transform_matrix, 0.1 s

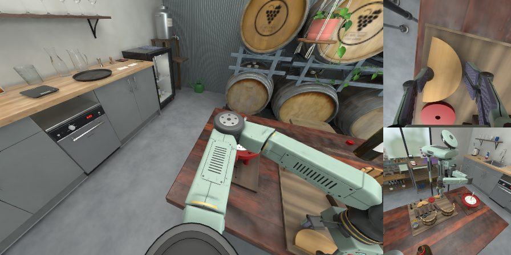R 319 -386 34, 0 0 -100, 98 -19 0, 68. Base. Head 0 40. Camera 241 0 554, 77 0 -64, 0 -100 0
matrix: 0.189 0.982 -0.003 0.319 0.982 -0.189 0.003 -0.386 0.002 -0.003 -1.000 0.034; gripper: 0.068
base: 0.000 0.000 0.000
head: -0.001 0.699

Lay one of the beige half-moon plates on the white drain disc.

matrix: 0.189 0.982 -0.003 0.319 0.982 -0.189 0.002 -0.386 0.002 -0.003 -1.000 0.034; gripper: 0.042
